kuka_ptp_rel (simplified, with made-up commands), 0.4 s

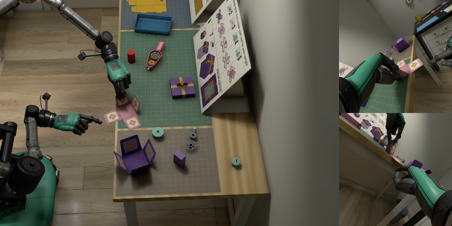R joints 71 9 -111 101 -13 -105 113, 463 59 737, 58 -7 -81, 80 -12 58, 0, tips 33 78 95, 29 110 121, 5 40 64, -10 38 59, -22 38 55. L joints 123 43 -143 84 22 36 69, 602 138 850, 17 -39 -91, -34 84 -42, 0, tips 15 -42 124, 23 -53 125, 6 -54 125, -10 -43 56, -22 -42 51. Torso joints 185. Base. Camera 719 -888 2154, 4 58 -81, 100 -6 1

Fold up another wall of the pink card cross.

R: PTP_REL {A1 2.38, A2 0.67, A3 1.96, A4 -1.65, A5 1.38, A6 5.35, A7 -2.16}
L: PTP_REL {A1 0.04, A2 0.03, A3 -0.02, A4 0.09, A5 0.01, A6 -0.06, A7 -0.03}
